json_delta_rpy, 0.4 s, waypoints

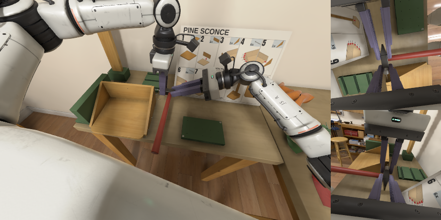R 484 107 93, -15 89 -44, 99 16 0, 21. L 477 155 93, 0 4 -100, -99 -16 0, 21. Base. Head 20 52. Camera 141 22 414, 58 21 -79, 34 -94 0

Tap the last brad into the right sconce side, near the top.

{"right": {"position": {"x": -0.6, "y": -5.9, "z": 0.7}, "rotation": {"roll": -0.6, "pitch": 0.3, "yaw": 0.6}, "grip": 0.00}, "left": {"position": {"x": -0.6, "y": 1.5, "z": -0.7}, "rotation": {"roll": -0.7, "pitch": 0.0, "yaw": 0.4}, "grip": 0.28}, "base": {"forward": -0.1, "left": 0.4, "turn_left": 0.1}, "head": {"pan": -0.1, "tilt": 0.0}}
